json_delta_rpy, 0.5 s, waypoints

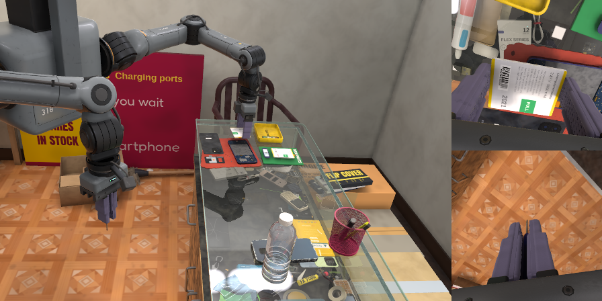R 438 -201 1109, 0 0 -100, -1 -100 0, 9. L 384 549 1015, 0 0 -100, 69 -72 0, 78. Base. Camera 1005 -709 1723, -42 76 -50, 85 52 9

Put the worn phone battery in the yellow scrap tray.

{"right": {"position": {"x": 0.3, "y": 0.4, "z": 0.2}, "grip": 0.00}, "left": {"position": {"x": 35.7, "y": 81.8, "z": -1.1}, "rotation": {"roll": 0.2, "pitch": -0.3, "yaw": -5.1}, "grip": 0.73}, "base": {"forward": 0.0, "left": 0.1, "turn_left": 0.0}}
